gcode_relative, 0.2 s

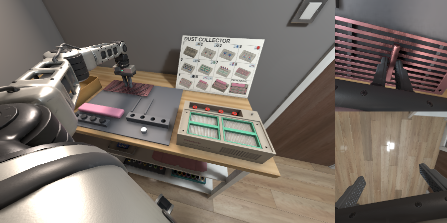R 398 -479 1091, 0 0 -100, 77 64 0, 110. L 450 615 853, 0 0 -100, -41 91 0, 17. Base. Head 37 44. Camera 105 50 1223, 57 44 -69, 61 -79 0

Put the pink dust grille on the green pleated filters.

T2 G91 G1 X0.0 Y0.0 Z0.0 A0.0 B0.0 C0.1 S0.0
